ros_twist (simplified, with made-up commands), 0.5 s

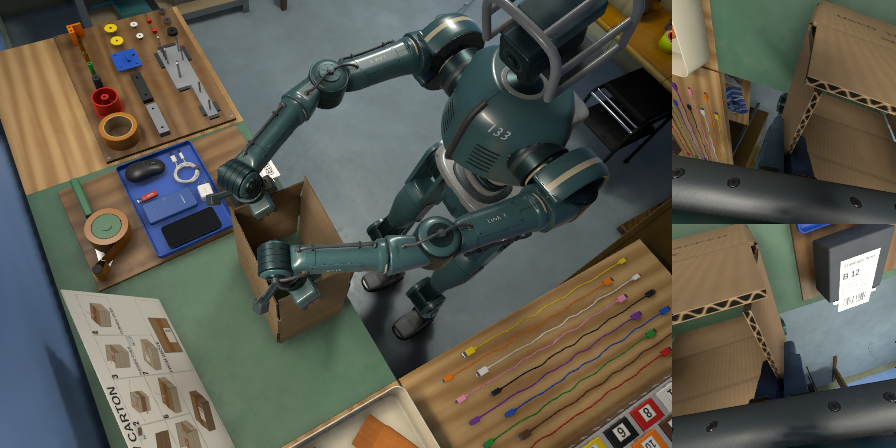R 551 -130 240, -38 -15 -91, 1 -99 16, 3. L 562 119 240, -38 12 -92, 1 -99 -13, 3. Base. Camera 809 440 1268, -32 -38 -87, -87 48 11

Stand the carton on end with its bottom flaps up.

right_twist: {linear: {x: -0.001, y: 0.000, z: -0.001}, angular: {x: 0.01, y: 0.01, z: 0.01}}
right_gripper: {position: 0.044}
left_twist: {linear: {x: 0.001, y: -0.001, z: 0.000}, angular: {x: 0.01, y: 0.00, z: 0.00}}
left_gripper: {position: 0.000}
cmd_vel: {linear: {x: 0.000, y: 0.000}, angular: {z: 0.000}}
